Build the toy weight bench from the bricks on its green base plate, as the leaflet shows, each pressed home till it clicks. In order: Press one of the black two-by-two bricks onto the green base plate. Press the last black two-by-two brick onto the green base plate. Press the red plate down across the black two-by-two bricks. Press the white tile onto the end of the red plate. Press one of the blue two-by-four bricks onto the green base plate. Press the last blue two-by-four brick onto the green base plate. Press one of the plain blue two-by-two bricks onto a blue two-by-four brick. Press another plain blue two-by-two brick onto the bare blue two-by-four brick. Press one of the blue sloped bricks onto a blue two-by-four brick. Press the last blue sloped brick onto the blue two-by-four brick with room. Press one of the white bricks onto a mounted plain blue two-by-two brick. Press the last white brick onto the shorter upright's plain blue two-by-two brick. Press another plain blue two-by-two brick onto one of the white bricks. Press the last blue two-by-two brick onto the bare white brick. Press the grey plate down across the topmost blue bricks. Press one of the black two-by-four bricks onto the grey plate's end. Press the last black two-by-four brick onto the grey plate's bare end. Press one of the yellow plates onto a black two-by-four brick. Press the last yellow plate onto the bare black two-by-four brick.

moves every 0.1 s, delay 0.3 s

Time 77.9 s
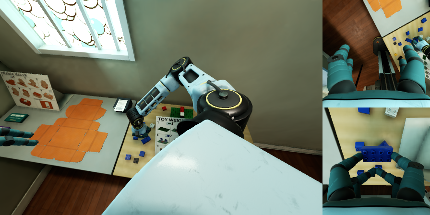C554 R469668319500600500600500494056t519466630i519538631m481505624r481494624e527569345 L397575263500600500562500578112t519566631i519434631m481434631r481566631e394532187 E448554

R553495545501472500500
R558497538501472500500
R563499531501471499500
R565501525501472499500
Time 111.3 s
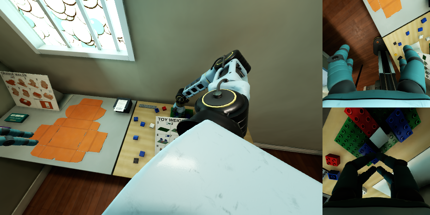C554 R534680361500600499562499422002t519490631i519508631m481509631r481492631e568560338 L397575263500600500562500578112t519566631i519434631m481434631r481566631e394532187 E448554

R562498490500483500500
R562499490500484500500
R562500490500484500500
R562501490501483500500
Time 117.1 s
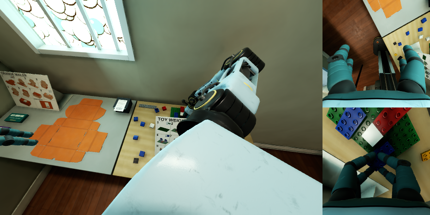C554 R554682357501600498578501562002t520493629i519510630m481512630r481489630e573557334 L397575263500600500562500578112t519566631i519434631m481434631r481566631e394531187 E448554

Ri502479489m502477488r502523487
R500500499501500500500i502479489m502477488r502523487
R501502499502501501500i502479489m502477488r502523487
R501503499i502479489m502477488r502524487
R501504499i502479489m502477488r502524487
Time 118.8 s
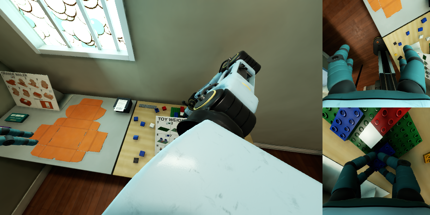C554 R554685358500600499579500561001t520493629i519510630m481512630r481489630e572560335 L396575263500600500562500578112t519566631i519434631m481434631r481566631e394532188 E448554

Rt499515492i500475486m500475486r500525486
R500499499t499506498i500490496m500490496r500510496
R500498499t500499500i500501500m500501500r500499500
Rt500497500i500503500m500503500r500497500
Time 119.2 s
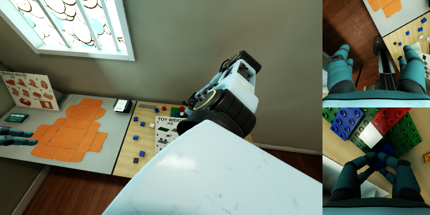C554 R554685358500600499579500561003t521492629i519511630m481512630r481488630e572559335 L396575263500600500562500578112t519566631i519434631m481434631r481566631e394532187 E448554

R500498499t500495500i500504500m500504500r500496500
R500496499t499491501i500507500m500507500r500493500
R500491499t499490501i500507500m500507500r500493500
R501485499t498493501i500505500m500504500r500496500
R500480498t499497501i500502501m500500501
R499478498r500501501
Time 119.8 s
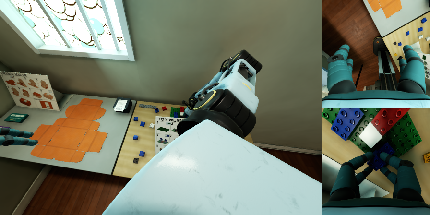C554 R554684358500600499579500561016t520485630i519517630m481518630r481482631e572559335 L396575263500600500562500578112t519566631i519434631m481434631r481566631e394531187 E448554

R492478499
R482480500t500498500i500502500m500502500r500498500
R465483502500501500500
R448485502
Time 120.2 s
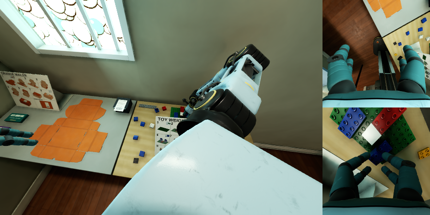C554 R554678358500600500579500561024t519480631i519520631m481520631r481480631e574554334 L396575263500600500562500578112t519566631i519434631m481434631r481566631e394532187 E448554

R436488502500502500500r500499500
R431489500
R429492498
R429493496500501500500
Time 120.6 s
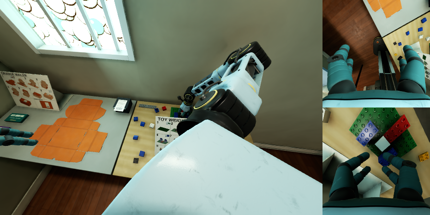C554 R541672359500600499579500561028t519478631i519522631m481522631r481478631e574552334 L396575263500600500562500578112t519566631i519434631m481434631r481566631e393532187 E448554

R428495493501502501500e471529512
R429497489
R429499485501502501500
R430501480
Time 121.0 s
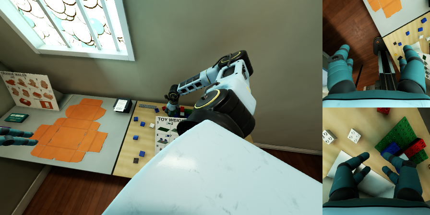C554 R518670359501600499580500559028t519478631i519522631m481522631r481478631e569560337 L397575263500600500562500578112t519566631i519434631m481434631r481566631e394531187 E448554

R432502475500502500500
R434503469
R439505463
R443506457501501500500
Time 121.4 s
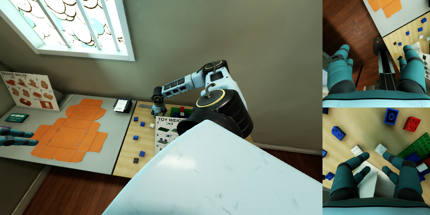C554 R493670354500600500582500558028t519478631i519522631m481522631r481478631e557570340 L397575263500600500562500578112t519566631i519434631m481434631r481566631e394532187 E448554

R450507449
R457507443501502501500e460522492
R468508437500502501500
R478509433500502501500
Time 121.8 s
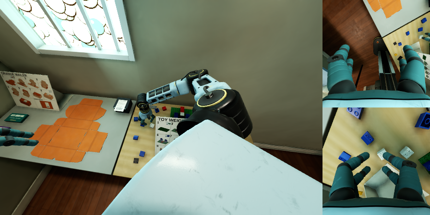C554 R473672342501600500583500556028t519478631i519522631m481522631r481478631e543581340 L397575263500600500562500578112t519566631i519434631m481434631r481566631e394532187 E448554

R491510429
R501511428500501500500
R511511431500501500500
R517512436500502500500
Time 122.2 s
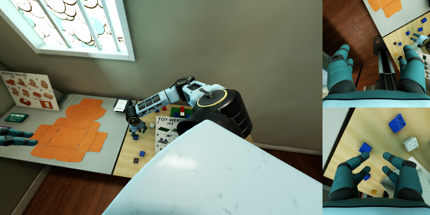C554 R462675321500600500584500554028t519478631i519522631m481522631r481478631e531587337 L397575263500600500562500578112t519566631i519434631m481434631r481566631e394531187 E448554

R518512450
R515512465
R510512481
R505511491
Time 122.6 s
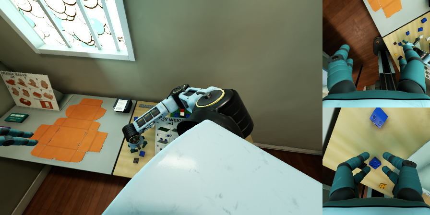C554 R465679298501600501585499553028t519478631i519522631m481522631r481478631e527595332 L397575263500600500562500578112t519566631i519434631m481434631r481566631e394531187 E448554

R502508497
hold
hold
R501499500
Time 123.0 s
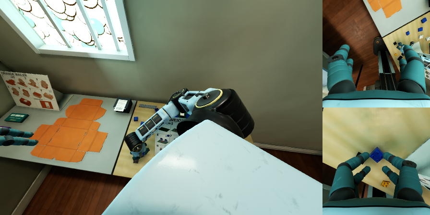C554 R468683291500600501585499553028t519478631i519522631m481522631r481478631e527598329 L397575263500600500562500578112t519566631i519434631m481434631r481566631e394531187 E448554

hold
hold
hold
R501500500
R501500501
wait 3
